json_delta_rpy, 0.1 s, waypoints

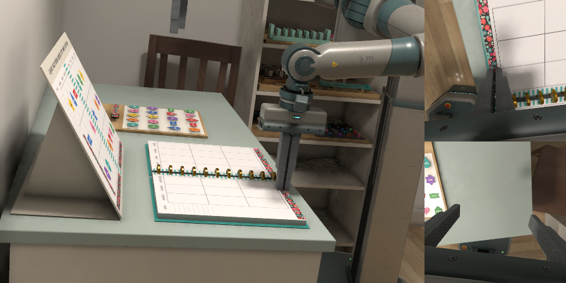R 624 -17 232, 0 0 -100, 0 -100 0, 128. L 250 739 26, 0 0 -100, 97 25 0, 3. Base. Camera 300 2033 478, 8 -96 -28, -99 -12 11

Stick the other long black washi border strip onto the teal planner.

{"right": {"position": {"x": 0.0, "y": 0.7, "z": 0.0}}, "left": {"position": {"x": 8.0, "y": -24.3, "z": 5.0}, "rotation": {"roll": 0.0, "pitch": -0.1, "yaw": 0.3}, "grip": 0.05}, "base": {"forward": 0.3, "left": 0.5, "turn_left": 0.0}}
